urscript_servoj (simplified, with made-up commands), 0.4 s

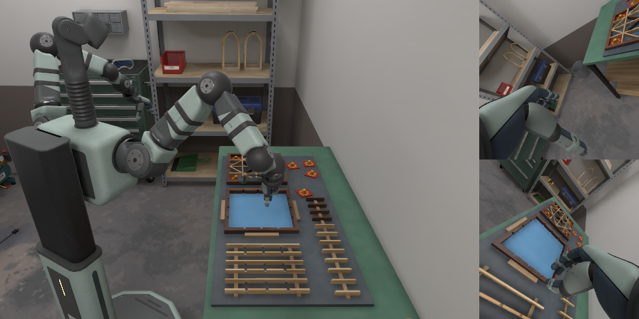R joints 155 31 -89 108 -72 -29 -67, 251 -526 198, -3 -1 -100, 94 35 -3, 17, tips 13 25 105, 20 54 105, 5 54 105, -9 34 56. L joints 161 24 27 124 35 -4 -6, 482 183 254, 0 0 -100, -100 0 0, 81, tips 13 10 103, 18 -89 104, 3 -89 105, -11 -90 102. Torso joints 711. Base. Camera -571 -876 834, 77 42 -48, 49 -87 1
right: servoj([2.7091, 0.5403, -1.5498, 1.8936, -1.2514, -0.5038, -1.1728])
right: rq_move(203)
right: set_thumb([0.013, 0.025, 0.105])
right: set_index([0.020, 0.054, 0.105])
right: set_middle([0.005, 0.054, 0.105])
right: set_ring([-0.009, 0.034, 0.056])
left: servoj([2.8061, 0.4125, 0.4710, 2.1585, 0.6155, -0.0687, -0.1042])
left: rq_move(0)
left: set_thumb([0.013, 0.010, 0.103])
left: set_index([0.018, -0.089, 0.104])
left: set_middle([0.003, -0.089, 0.105])
left: set_ring([-0.011, -0.090, 0.102])
set_torso([0.711])
set_base([0.000, 0.000, 0.0000])

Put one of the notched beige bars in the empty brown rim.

right: servoj([2.6881, 0.7593, -1.5632, 1.8421, -1.2412, -0.5238, -1.4463])
right: set_thumb([0.013, 0.025, 0.104])
right: set_middle([0.005, 0.053, 0.105])
right: set_ring([-0.009, 0.033, 0.055])
left: servoj([2.8059, 0.4138, 0.4696, 2.1571, 0.6152, -0.0696, -0.1065])
